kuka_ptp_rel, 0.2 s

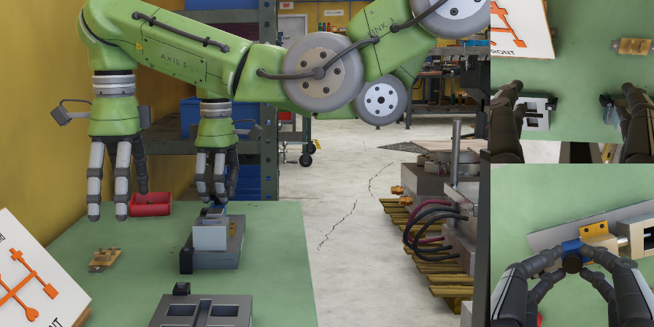R joints 1 -18 33 95 125 142 49, 408 -204 92, 0 1 -100, 27 96 0, 20, tips 18 -18 147, 18 18 147, -18 18 147, -18 -18 147. L joints -16 6 42 62 124 143 -130, 529 69 152, 0 0 -100, 0 -100 0, 126, tips 18 74 147, 18 -74 147, -18 -74 147, -18 74 147. Torso joints 820. Base. Camera 323 885 353, 3 -98 -18, -100 -3 -2

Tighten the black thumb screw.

R: PTP_REL {A1 0.07, A2 -1.66, A3 3.70, A4 -2.82, A5 0.83, A6 -0.93, A7 -22.31}
R: GRIP(19.7)
